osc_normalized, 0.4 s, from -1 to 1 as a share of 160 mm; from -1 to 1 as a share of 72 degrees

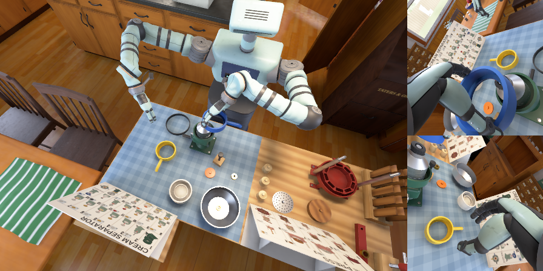R 500 -318 282, 0 0 -100, 71 71 0, 48, tips 13 9 104, 20 70 105, 5 70 105. L 425 -40 289, 0 1 -100, -83 55 1, 81, tips 13 22 97, 18 -97 100, 3 -98 100. Base. Camera 870 41 970, -45 -13 -88, -33 94 3

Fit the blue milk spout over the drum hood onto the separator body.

[0.000, -0.002, 0.000, 0.000, 0.000, 0.000, -0.18, 0.000, 0.000, 0.000, 0.000, 0.000, 0.000, 0.000, 0.000, 0.000, -0.024, -0.260, -0.271, -0.004, 0.006, -0.092, -1.00, -0.008, 0.004, 0.000, 0.000, 0.000, 0.000, 0.006, 0.008, 0.007, 0.000, 0.000, 0.000]
